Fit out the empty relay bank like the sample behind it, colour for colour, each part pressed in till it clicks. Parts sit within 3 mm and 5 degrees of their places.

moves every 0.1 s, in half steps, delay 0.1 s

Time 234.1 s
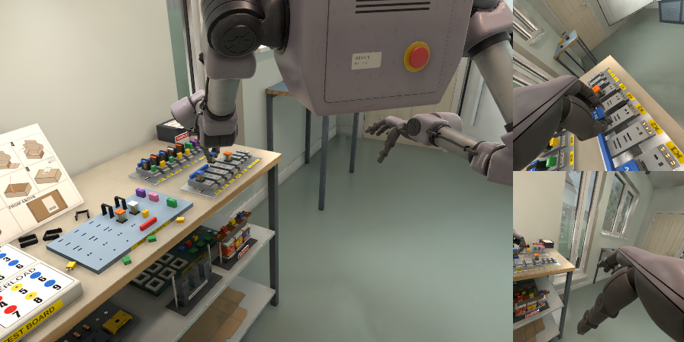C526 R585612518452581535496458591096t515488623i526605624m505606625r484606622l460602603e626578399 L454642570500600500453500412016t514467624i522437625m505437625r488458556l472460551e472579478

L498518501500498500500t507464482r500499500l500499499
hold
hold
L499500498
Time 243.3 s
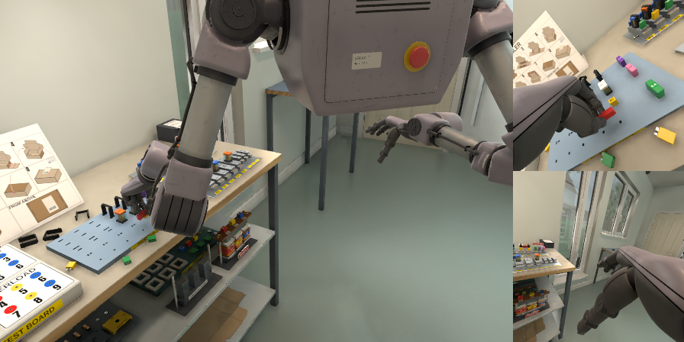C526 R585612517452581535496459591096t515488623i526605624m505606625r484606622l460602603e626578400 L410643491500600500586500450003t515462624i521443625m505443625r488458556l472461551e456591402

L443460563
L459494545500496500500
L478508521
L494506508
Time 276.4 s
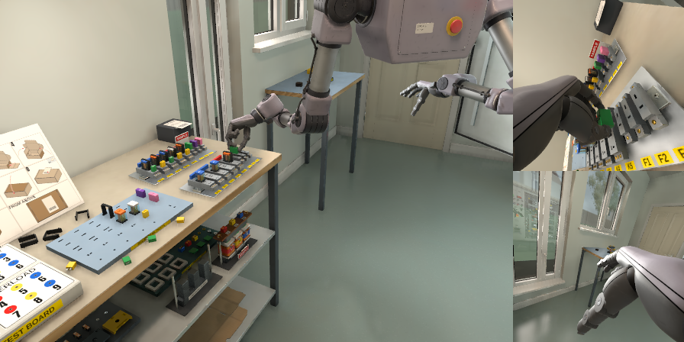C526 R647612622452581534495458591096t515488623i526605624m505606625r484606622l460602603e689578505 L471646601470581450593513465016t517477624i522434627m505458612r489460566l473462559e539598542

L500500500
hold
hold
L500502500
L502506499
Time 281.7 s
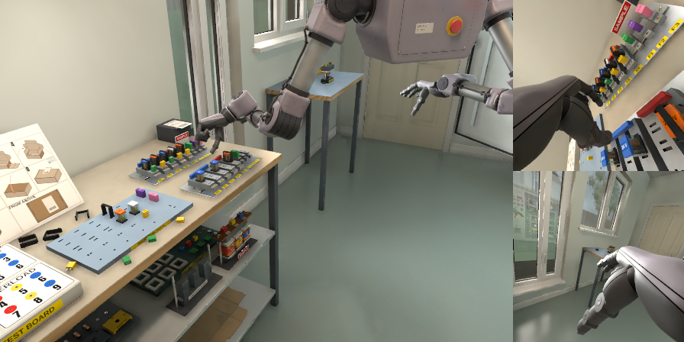C526 R647612622452581534495459591096t515488623i526605624m505606625r484606622l460602603e689578505 L440636573470582451592512463030t515485624i523423625m505457575r489460566l473462559e510589513

L404500416499502498500
L402504415
L404506416
L405512415
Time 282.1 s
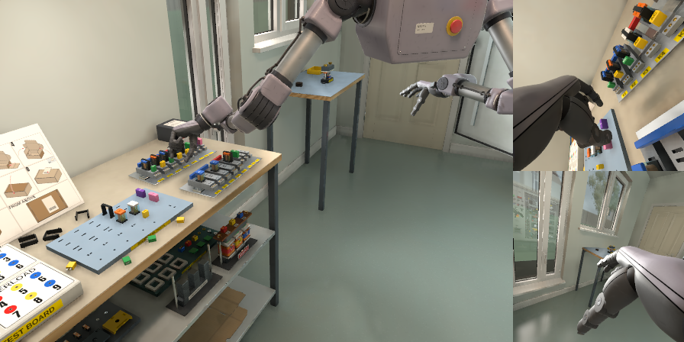C526 R647612622452581534495459591096t515488623i526605624m505606625r484606622l460602603e689578505 L420637556470582451592511462030t515485624i523423625m505457575r489460566l473462559e495574501

L405516415501502502500
L407524417
L415532423500502500500
L434538443
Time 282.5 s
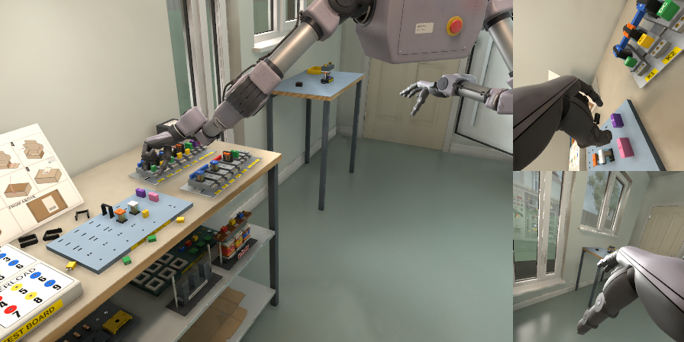C526 R647612622452581534495459591096t515488623i526605624m505606625r484606622l460602603e689578505 L400641538470582451592511461030t515485624i523423625m505457575r489460566l473462559e489568500

L463538468
L487530487
hold
L503506500
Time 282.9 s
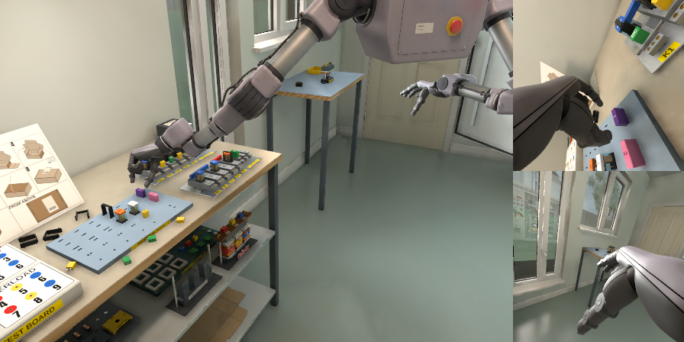C526 R647612622452581534495458591096t515488623i526605624m505606625r484606622l460602603e689578505 L395647534470582451592511461030t515485624i523423625m505457575r489460566l473462559e490571504

L501502502
hold
hold
L494518505
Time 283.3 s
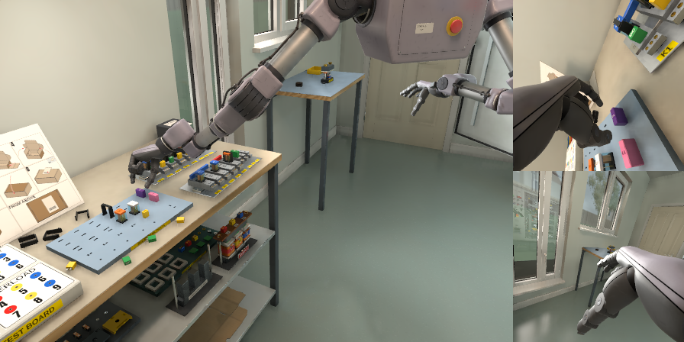C526 R647612622452581534495459591096t515488623i526605624m505606625r484606622l460602603e689578505 L395647534469582451591511461030t515485624i523423625m505457575r489460566l473462559e491572505

L491534508500498500500
L496540508
L500534503
L502522499
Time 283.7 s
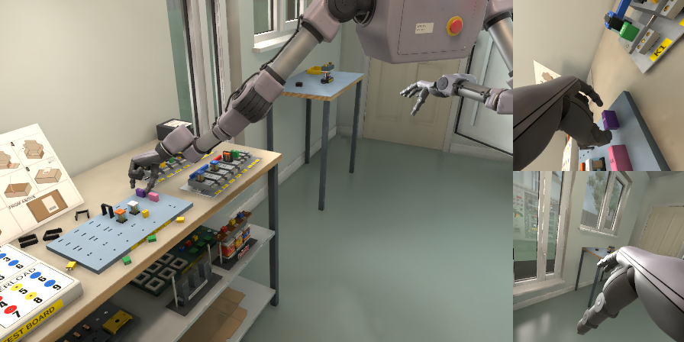C526 R647612622452581534495458591096t515488623i526605624m505606625r484606622l460602603e689578505 L394654535470582451592511462030t515485624i523423625m505457575r489460566l473462559e493577515

L500512500
hold
hold
hold
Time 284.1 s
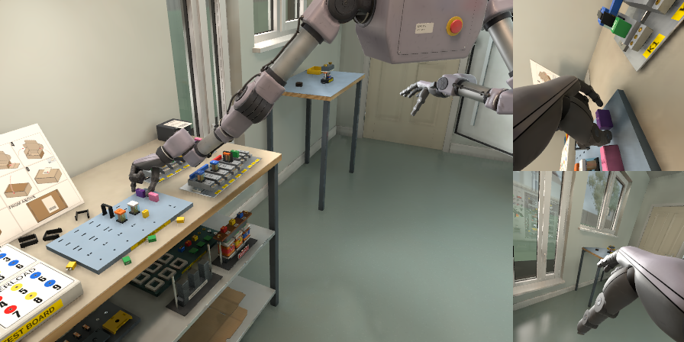C526 R647612622452581534495459591096t515488623i526605624m505606625r484606622l460602603e689578505 L394656535470582451592511462030t515485624i523423625m505457575r489460566l473462559e494578517

hold
Lm500503504
Lm500501505
Lm500501505
Lm500501505
Lm500502504
Lm500502504
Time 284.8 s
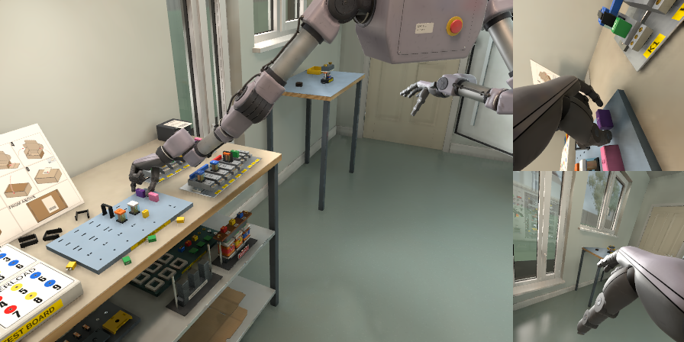C526 R647612622452581534495459591096t515488623i526605624m505606625r484606622l460602603e689578505 L394656535470582451592511462028t515485624i523423625m505460584r489460566l473462559e494578517

Lm500501505
Lm500501505
Lm500501505
Lm500501505
Lm500501505
Lm500500505
Lt501493500i499507500m500500505
Lt501492500i499507501m500500505
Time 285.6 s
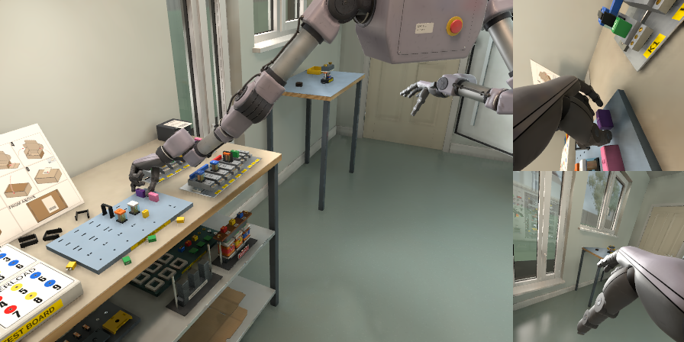C526 R647612622452581534495459591096t515488623i526605624m505606625r484606622l460602603e689578505 L394656535470582451592511462027t515485624i523423625m505462594r489460566l473462559e494578517

Li499509500m500500505
Lt500496500i499510499m500499505
Lt501495500i499511498m500499505
Lt501493500i499511498m500499505
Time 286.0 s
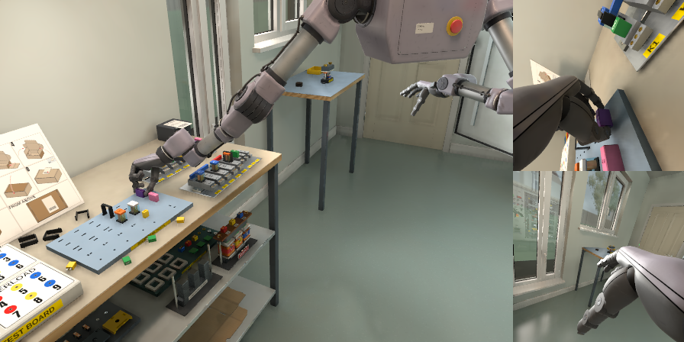C526 R647612622452581534495459591096t515488623i526605624m505606625r484606622l460602603e689578505 L394656535470582451592511462016t516479625i522433626m505461602r489460566l473462559e494578517

Lt502490499i499511498m500499505
Lt502487499i499511498m500499505
Lt502485497i499512497m500499505
Lt503483496m500499504
